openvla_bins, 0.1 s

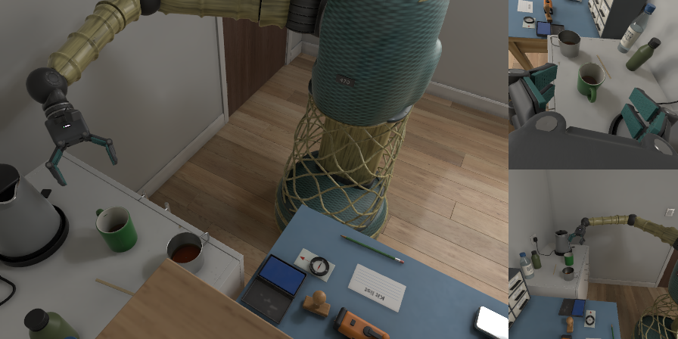R -391 10 879, 44 90 2, -83 41 -38, 112. Camera 838, 0 -67 -74

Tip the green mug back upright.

done
